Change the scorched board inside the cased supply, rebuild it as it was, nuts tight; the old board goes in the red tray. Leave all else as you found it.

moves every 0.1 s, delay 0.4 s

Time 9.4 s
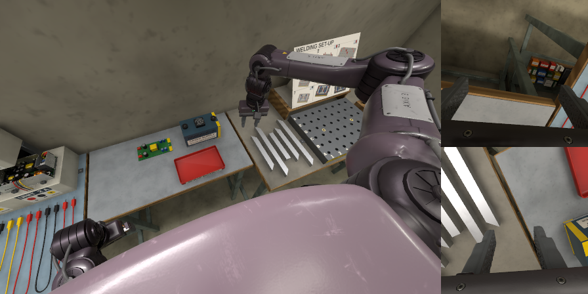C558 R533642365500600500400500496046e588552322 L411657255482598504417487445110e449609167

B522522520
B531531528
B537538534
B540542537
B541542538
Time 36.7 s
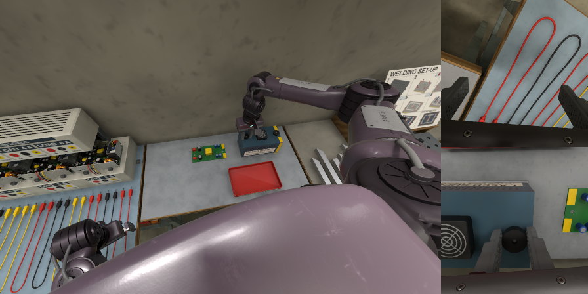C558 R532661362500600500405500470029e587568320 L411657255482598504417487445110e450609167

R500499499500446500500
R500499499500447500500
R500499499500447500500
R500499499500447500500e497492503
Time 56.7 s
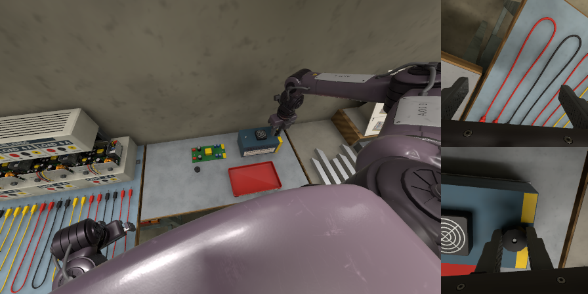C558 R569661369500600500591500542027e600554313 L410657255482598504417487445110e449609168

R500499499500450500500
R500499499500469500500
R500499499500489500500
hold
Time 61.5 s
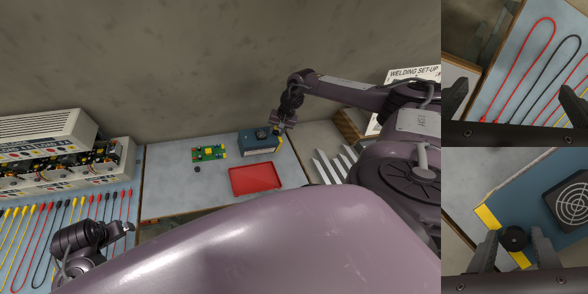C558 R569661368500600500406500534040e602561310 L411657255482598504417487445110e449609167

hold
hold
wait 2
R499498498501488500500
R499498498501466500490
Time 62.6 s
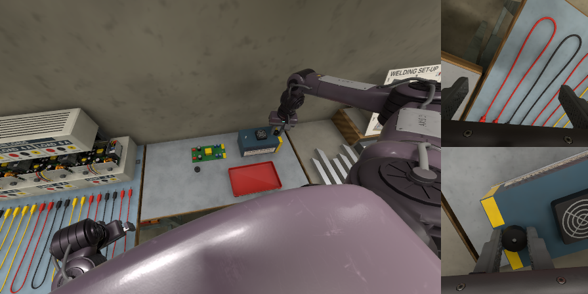C558 R569661368500600500400500501029e602561310 L410657255482598503417487445110e449609167

R500498499500445499500
R500498499500446499500
R500498499500446500500
R500498499500445500500
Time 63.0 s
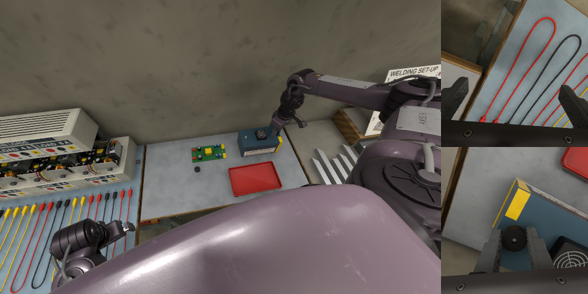C558 R569661368500600500431500428029e602560310 L410657255482598504417487445110e449609167

R500498499500445500500e497494504
R500498499500446500500
R500498499500446500500
R500498499500445500500
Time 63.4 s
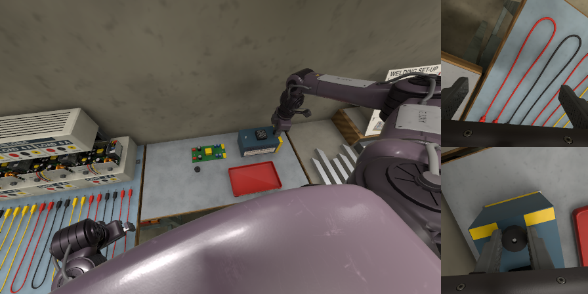C558 R569661368500600500507500400029e601559311 L411657255482598504417487445110e449609167

R500498499500445500500
R500498499500446500500
R500498499500445500500e498495502
R499498499501445500500
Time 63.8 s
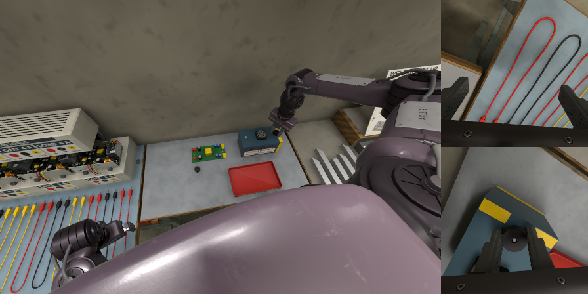C558 R569661368500600500578500438029e601557312 L411657255482598504417487445110e449609167

R499498499500446500500
R499498499500445500500
R499498499500445500500e497492502
R499498499500445500500
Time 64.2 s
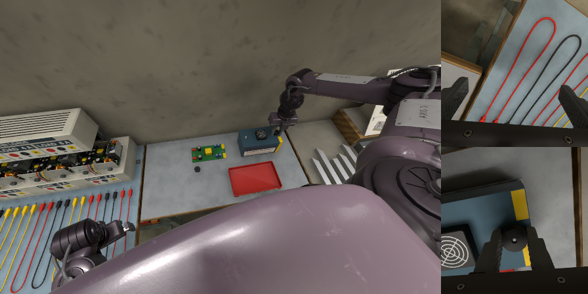C558 R569661368500600500599500515029e601555312 L411657255482598504417487445110e449609167

R499498499500445500500
R499498499500446500500
R499498499500446500500
R499498499500458500500
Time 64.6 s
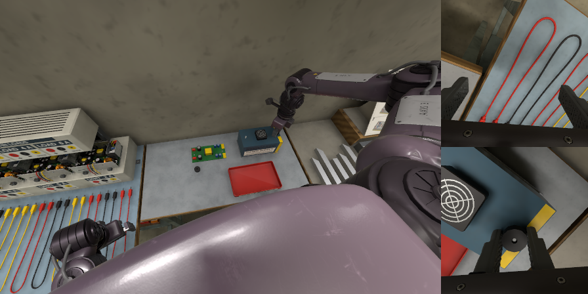C558 R569661368500600500556500583029e600553313 L410657255482598504417487445110e449609167

R499498499500479500500
hold
hold
R499498499500500500512
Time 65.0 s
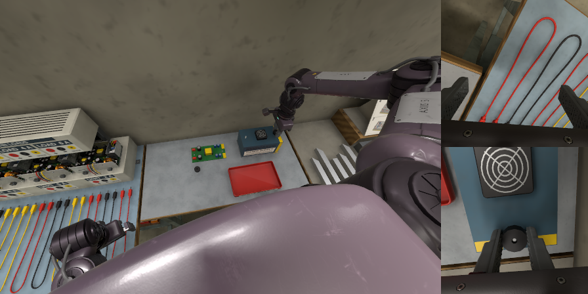C558 R569661368500600500479500598029e599551313 L410657255482598504417487445110e449609167

hold
hold
hold
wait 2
R500499498500504500500
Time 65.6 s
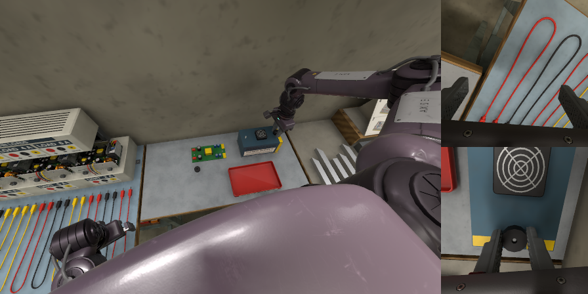C558 R569661368500600500469500595029e599551314 L410657255482598504417487445110e449609167

R500499498500523500500
R500499498500543500500
R501500498500551500500e500502500
R500499498500553500500
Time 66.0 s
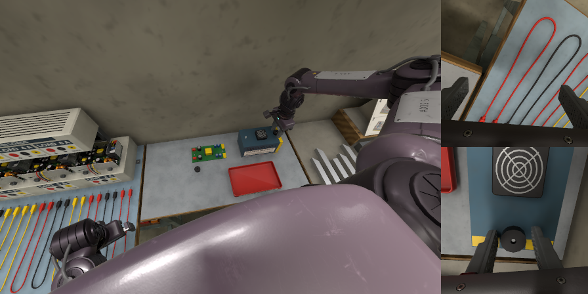C558 R569661369500600500469500595041e599551314 L411657255482598504417487445110e449609167

R499499499500553500500
R500499498500553500500
R499499499501553500500
R499499499500553500500
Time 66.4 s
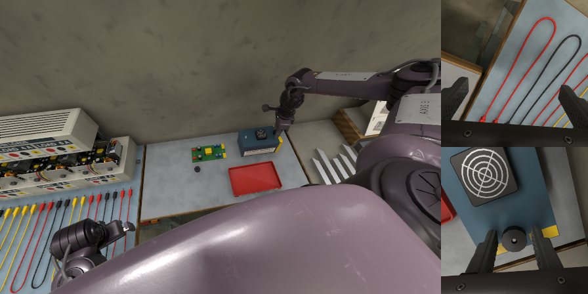C558 R569661368500600500522500598041e600552313 L411657255482598504417487445110e449609167

R500499498500553500500
R500499499500553500500e499502501
R500499499500553500500
R499498499500553500500
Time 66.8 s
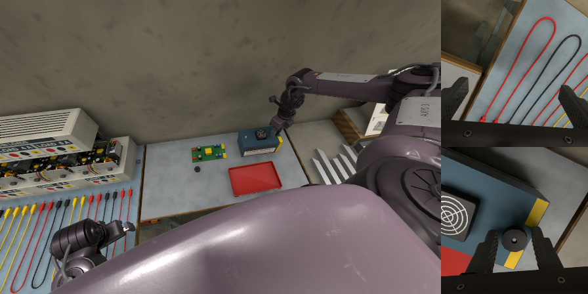C558 R569661368500600500585500552041e600554312 L411657255482598504417487445110e449609167

R500499498500553500500
R500499499500553500500
R500499499500553500500
R499499499500553500500e498501502
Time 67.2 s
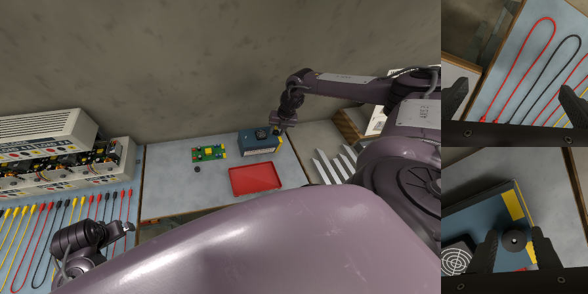C558 R569661369500600500597500474041e601555312 L410657255482598504417487445110e449609167

R499499498500553499500
R499498499500553500500
R500499498500554500500
R500499498500554500500
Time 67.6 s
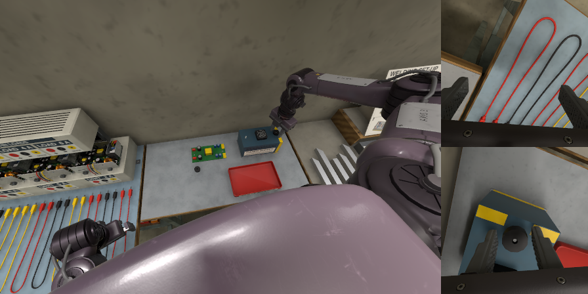C558 R569661369500600500549500413041e601558311 L410657255482598504417487445110e449609167

R499499499500553500500
R499499499500553500500
R499499499500553500500
R500499499500553500500e499501501
